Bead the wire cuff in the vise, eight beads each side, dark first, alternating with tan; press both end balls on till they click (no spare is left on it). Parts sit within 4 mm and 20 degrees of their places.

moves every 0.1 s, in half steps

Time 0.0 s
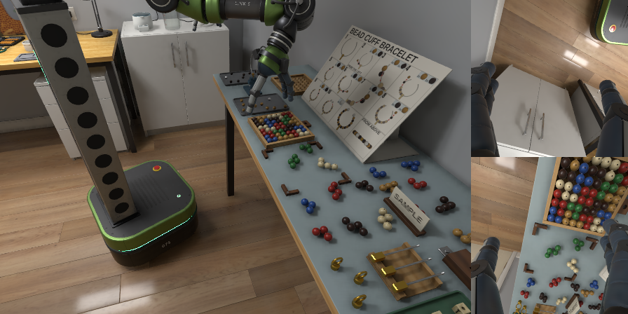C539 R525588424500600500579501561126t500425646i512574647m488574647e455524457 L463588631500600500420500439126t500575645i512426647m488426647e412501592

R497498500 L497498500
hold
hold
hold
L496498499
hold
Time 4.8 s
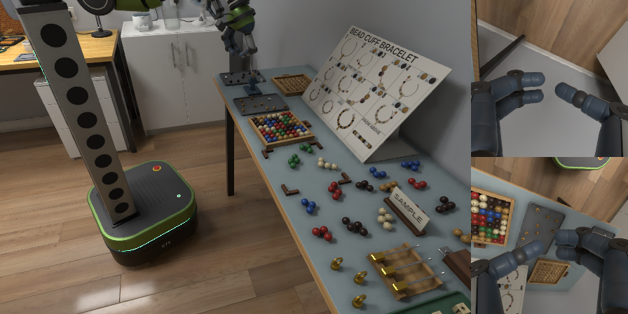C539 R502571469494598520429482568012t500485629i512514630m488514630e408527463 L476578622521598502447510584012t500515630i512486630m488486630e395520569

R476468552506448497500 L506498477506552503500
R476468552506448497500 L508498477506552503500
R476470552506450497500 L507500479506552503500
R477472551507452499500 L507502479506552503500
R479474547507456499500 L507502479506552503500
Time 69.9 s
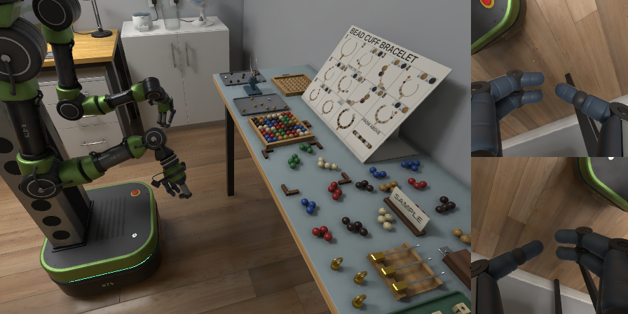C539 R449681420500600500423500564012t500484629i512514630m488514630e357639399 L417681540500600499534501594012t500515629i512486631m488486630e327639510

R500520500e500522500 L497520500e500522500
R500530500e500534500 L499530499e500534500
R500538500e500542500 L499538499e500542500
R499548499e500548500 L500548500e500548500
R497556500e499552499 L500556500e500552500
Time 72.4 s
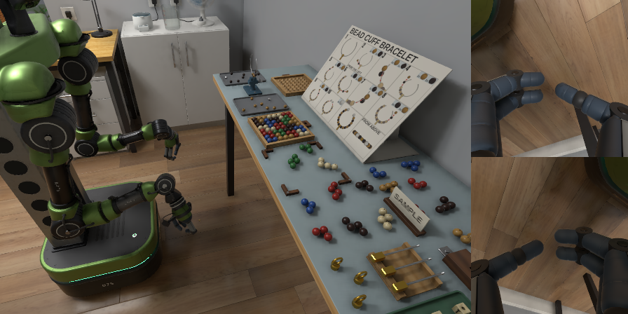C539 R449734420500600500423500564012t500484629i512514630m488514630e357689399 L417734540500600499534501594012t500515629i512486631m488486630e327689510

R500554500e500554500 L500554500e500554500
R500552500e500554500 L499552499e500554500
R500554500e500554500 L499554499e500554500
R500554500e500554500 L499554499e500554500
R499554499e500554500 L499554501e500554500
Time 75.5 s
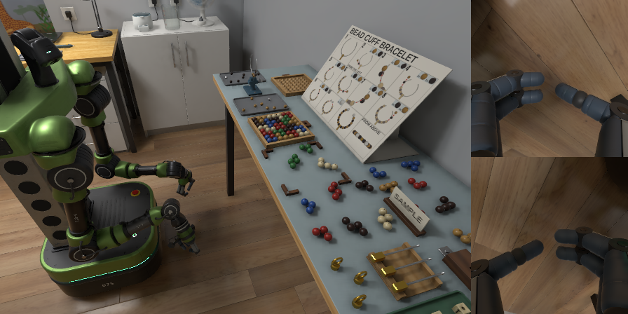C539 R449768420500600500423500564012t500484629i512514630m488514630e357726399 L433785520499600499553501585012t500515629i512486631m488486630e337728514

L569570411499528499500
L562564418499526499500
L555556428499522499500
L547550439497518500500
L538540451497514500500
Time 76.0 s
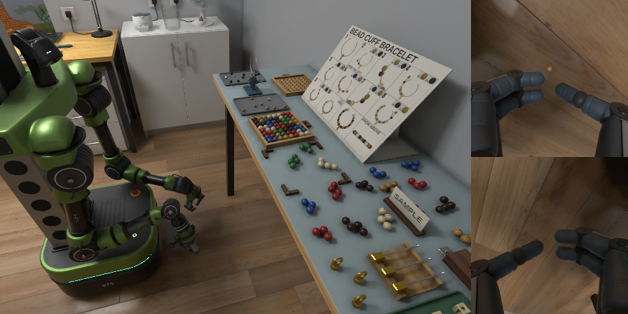C539 R449768420500600500423500564012t500484629i512514630m488514630e357726399 L445798504499600499567502575012t500515629i512486631m488486630e350728512

L531532460497512500500
L523522472499510499500
L516514482
hold
L504502496
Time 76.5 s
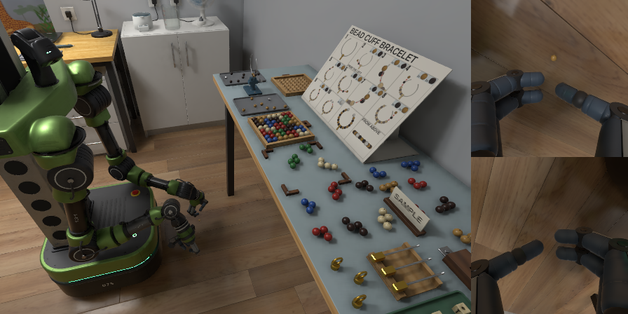C539 R449768420500600500423500564012t500484629i512514630m488514630e357726399 L449802499499600498570502571012t500515629i512486631m488486630e356728511

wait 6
L501498501
hold
hold
L500500500500498500500
L500502500500494500500
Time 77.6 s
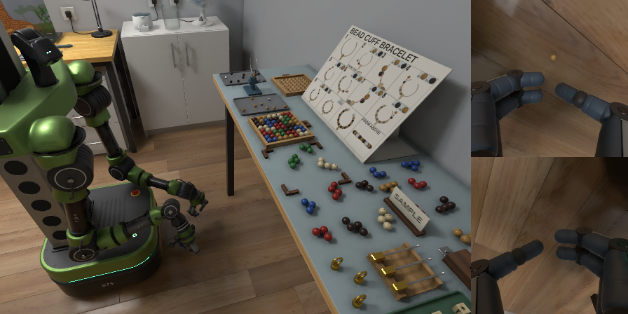C539 R449768420500600500423500564012t500484629i512514630m488514630e357726399 L449802499499600498570502571012t500515629i512486631m488486630e356728511

L501506501500490500500
L501508501500484500500
L501512501500476500500
L503514503500468500500
L503518503500460500500
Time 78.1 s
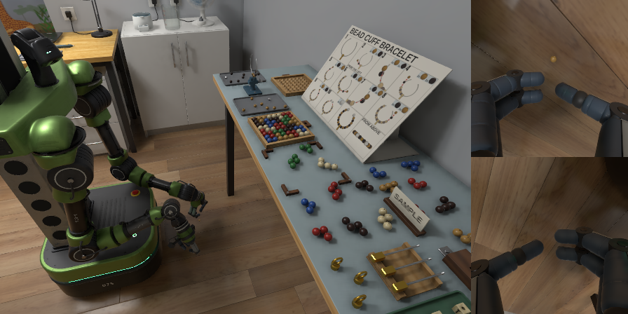C539 R449768420500600500423500564012t500484629i512514630m488514630e357726399 L449804500499600498559502581012t500515629i512486631m488486630e359727510

L504520504500456500500
L503522503500454500500
L504522501500454500500
L503520503500456500500
L504518501500460500500
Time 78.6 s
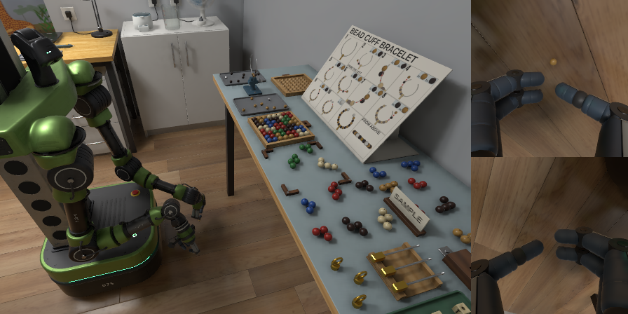C539 R449768420500600500423500564012t500484629i512514630m488514630e357726399 L450809500500600498530502595012t500515629i512486631m488486630e365726508

L503516503500464500500
L503514503500470500500
L501510501500476500500
L501508501500480500500
L501504501500486500500
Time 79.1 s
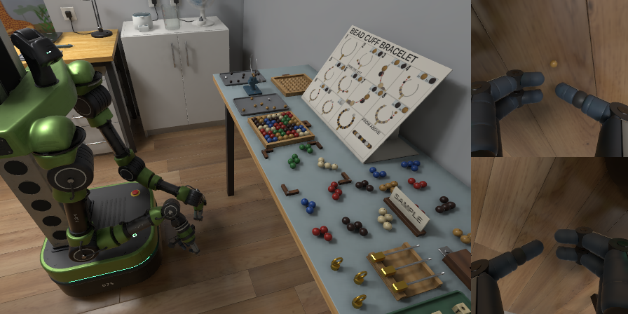C539 R449768420500600500423500564012t500484629i512514630m488514630e357726399 L451811501500600497512502599012t500515629i512486631m488486630e370725506

L501504501500490500500
hold
L500500500
hold
hold
L500500500500502500500
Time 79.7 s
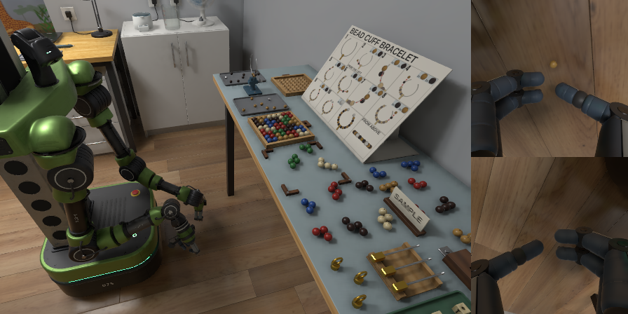C539 R449768420500600500423500564012t500484629i512514630m488514630e357726399 L451812501500600497508502600012t500515629i512486631m488486630e372725506

L500502500500506500500
L500506500500512500500
L499508499500518500500
L499512499500526500500
L499516499500532500500
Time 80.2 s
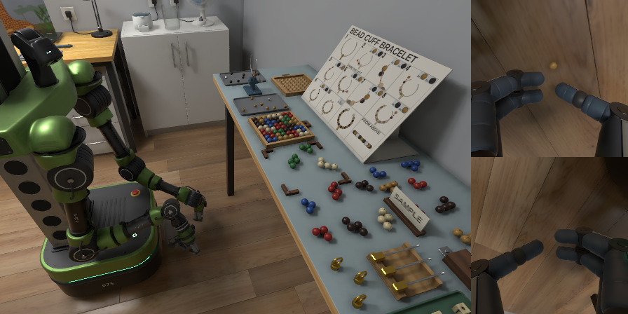C539 R449768420500600500423500564012t500484629i512514630m488514630e357726399 L451813501500600498519503598012t500515629i512486631m488486630e371725506

L499518499501536499500
L497518500501536499500
L497518500501534499500
L499514499500530500500
L499512499499526499500
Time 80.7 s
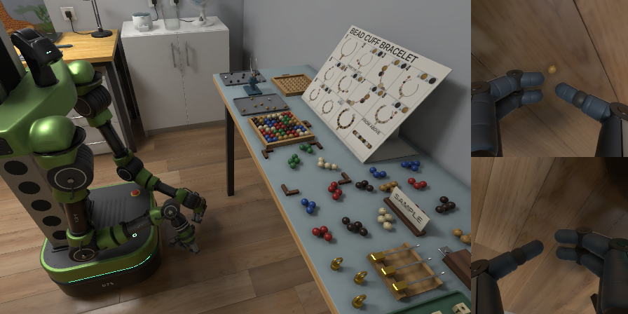C539 R449768420500600500423500564012t500484629i512514630m488514630e357726399 L450817500499600498542502591012t500515629i512486631m488486630e368726507

L499510499499520499500
L500508500499514499500
L500504500500510500500
hold
hold
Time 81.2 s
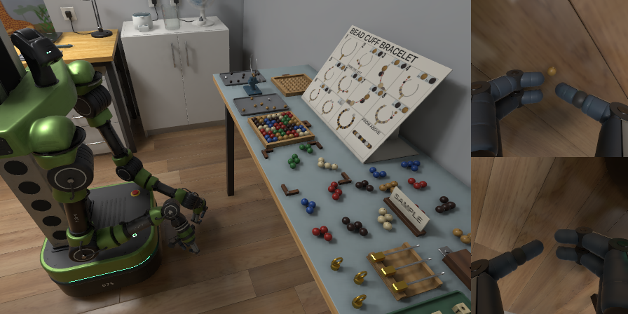C539 R449768420500600500423500564012t500484629i512514630m488514630e357726399 L450818500499600498550502587012t500515629i512486631m488486630e367726508

hold
L499502501
L499504501
L497506503
L499506501
L499504501
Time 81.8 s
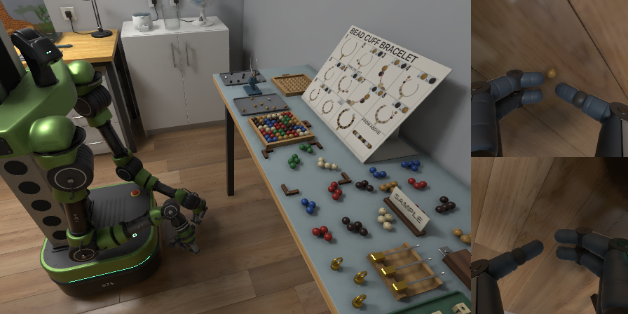C539 R449768420500600500423500564012t500484629i512514630m488514630e357726399 L450819501499600498550502587012t500515629i512486631m488486630e367726508

hold
hold
hold
L500498500500498500500
L500498500500496500500
L500498500500494500500
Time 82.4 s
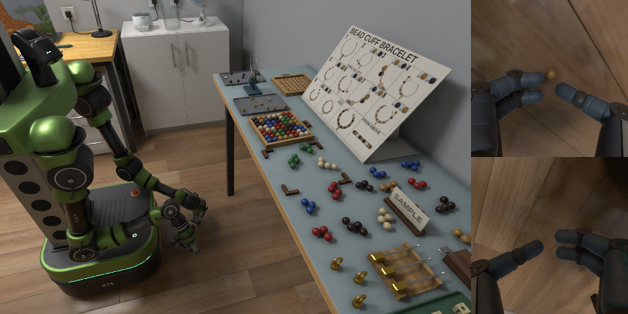C539 R449768420500600500423500564012t500484629i512514630m488514630e357726399 L450819501499600498549502587012t500515629i512486631m488486630e367726507

L499500501500492500500
L499500501500490500500
L499500501500488500500
L499500501500486500500
L499500501500488500500
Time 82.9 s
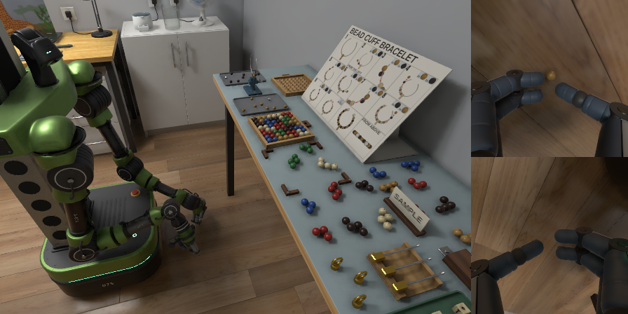C539 R449768420500600500423500564012t500484629i512514630m488514630e357726399 L450820501499600498542502591012t500515629i512486631m488486630e368726507

L499500501499488499500
L499498501499488499500
L500498500499488501500
L500500500499488501500
L501500501499488501500
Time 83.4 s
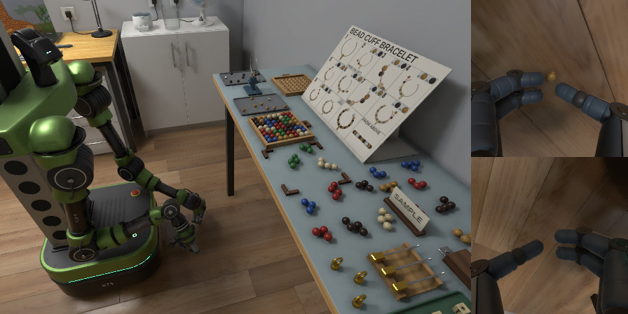C539 R449768420500600500423500564012t500484629i512514630m488514630e357726399 L450820501499600497534503594012t500515629i512486631m488486630e369725507

L500500503500488500500
L500500503500488500500
L499502501500488500500
L499508501
L500514500
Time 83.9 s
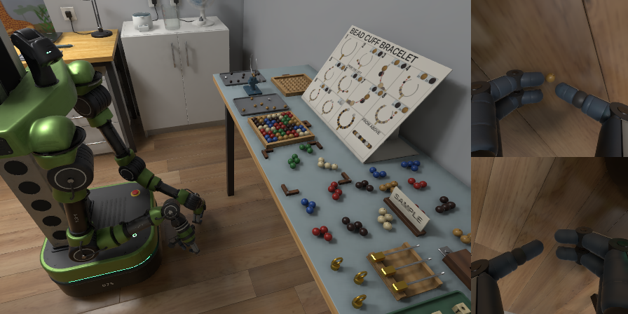C539 R449768420500600500423500564012t500484629i512514630m488514630e357726399 L449821502499600497527503596012t500515629i512486631m488486630e371725507

L500516500
L500516500
L500512500
L500508500
hold
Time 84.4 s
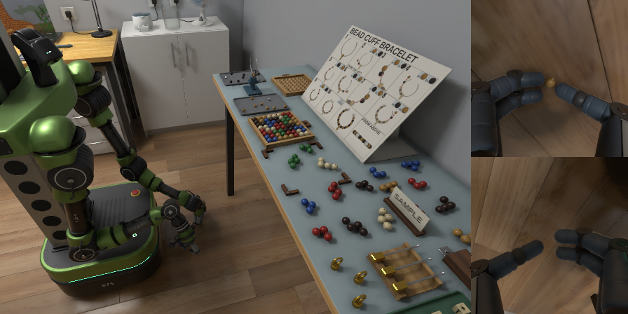C539 R449768420500600500423500564012t500484629i512514630m488514630e357726399 L450824502499600497527503596012t500515629i512486631m488486630e373724506

hold
hold
L500500500
L500502500
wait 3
Lt500496500i500504500m500504500
Li500505500m500505500
